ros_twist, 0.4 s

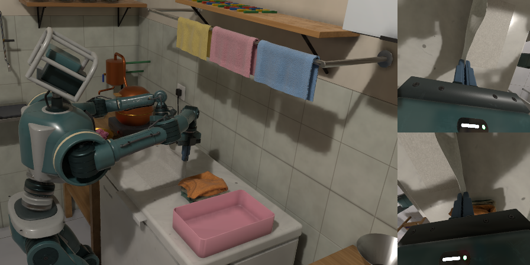R 562 -3 117, -6 -1 -100, 100 2 -6, 2. L 563 210 114, -6 -34 -94, -100 0 7, 2. Base. Camera -287 -1385 927, 51 77 -39, 85 -52 8

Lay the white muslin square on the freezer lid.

right_twist: {linear: {x: -0.040, y: -0.002, z: -0.005}, angular: {x: -0.01, y: -0.31, z: 0.00}}
right_gripper: {position: 0.001}
left_twist: {linear: {x: -0.041, y: 0.004, z: -0.004}, angular: {x: -0.01, y: -0.33, z: 0.00}}
left_gripper: {position: 0.000}
cmd_vel: {linear: {x: 0.000, y: 0.000}, angular: {z: 0.000}}
